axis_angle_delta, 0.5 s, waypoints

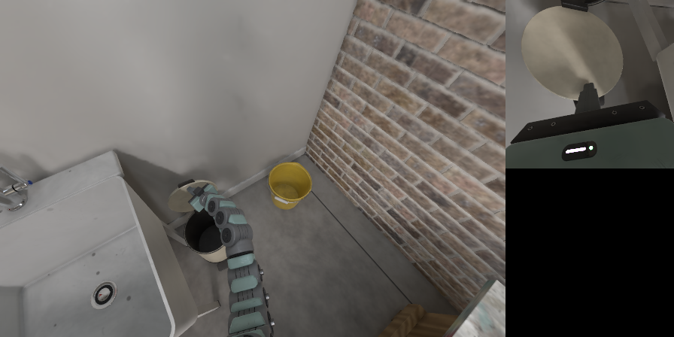R 695 284 580, 53 67 -52, -78 62 0, 0. Base. Head 0 58. Camera 289 0 1415, 53 0 -85, 0 -100 0

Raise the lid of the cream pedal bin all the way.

position: 0.1 -0.1 -0.1; rotation: -0.67 -0.02 -0.74 0.3
base: 0.0 0.0 0.0
